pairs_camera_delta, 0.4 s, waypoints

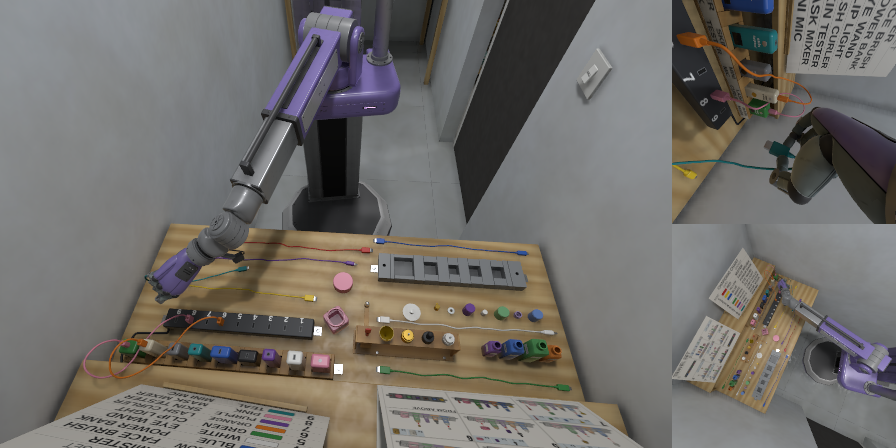R -418 137 781, -82 12 56, -25 81 -53, 0, tips 18 34 104, 19 61 104, 7 33 70, -8 29 64, -17 31 57. Base. Camera 891, -2 -55 -83

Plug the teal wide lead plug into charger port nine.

position x=-24 y=+69 z=+31 rotation rx=+0.0 ry=-4.5 rz=-3.3 thumb thumb_x=+1 thumb_y=+9 thumb_z=-6 index index_x=+2 index_y=-11 index_z=-6 middle middle_x=+0 middle_y=+0 middle_z=+0 ring ring_x=-1 ring_y=+1 ring_z=-1 little little_x=+1 little_y=+0 little_z=+1
